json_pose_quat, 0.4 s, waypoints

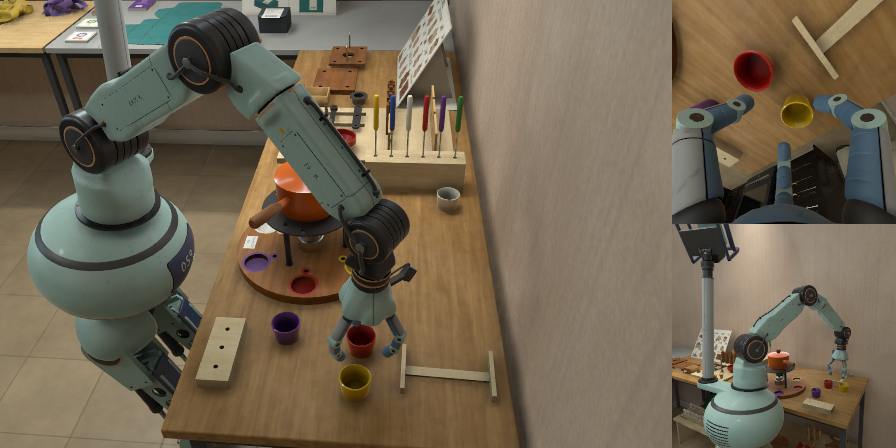R 477 -257 97, -9 3 -100, 24 -97 -5, 76, tips 0 -46 146, 40 23 146, -40 23 146. Base. Camera 518 -928 882, -9 78 -62, 100 9 -3
{"arm": {"position": [0.477, -0.257, 0.097], "rotation": [0.021, -0.991, -0.121, 0.045], "gripper": 0.076, "thumb": [0.000, -0.046, 0.146], "index": [0.040, 0.023, 0.146], "middle": [-0.040, 0.023, 0.146]}, "base": [0.000, 0.000, 0.000]}

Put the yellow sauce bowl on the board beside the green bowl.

{"arm": {"position": [0.469, -0.291, 0.090], "rotation": [0.021, -0.990, -0.129, 0.045], "gripper": 0.077, "thumb": [0.000, -0.047, 0.146]}}
